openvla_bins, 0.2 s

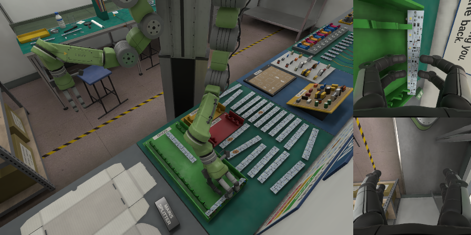R -494 -88 895, 4 67 74, 60 58 -55, 126, tips 18 -74 147, 18 74 147, -18 74 147, -18 -74 147. L 189 283 684, 47 87 15, 43 -8 -90, 23, tips 18 21 130, 18 -19 130, -18 -19 130, -18 20 130. Base. Camera 736, -4 -67 -74

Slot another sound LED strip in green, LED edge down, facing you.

128 128 128 128 128 128 255 128 128 128 128 128 128 128 128 128 128 128 128 120 110 118 136 135 131 54 128 128 128 128 127 128 128 127 128 128 129 128 128 128 128
